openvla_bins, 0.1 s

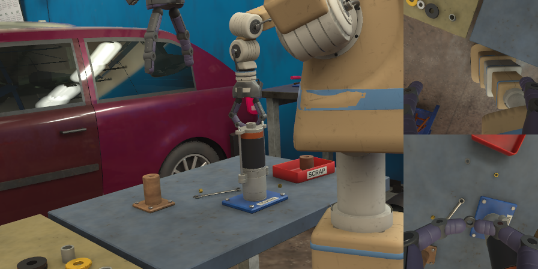R 139 -13 1490, 7 98 20, 79 7 -61, 9, tips 0 -14 130, 0 12 130. L -58 -133 919, 7 98 19, 44 -20 88, 126, tips 0 75 146, 0 -74 147. Base. Camera 470, -7 -98 -19

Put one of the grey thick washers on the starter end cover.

128 114 119 128 134 130 0 128 128 128 128 128 128 128 128 128 128 128 128 255 128 128 128 128 128 128 128 128 128
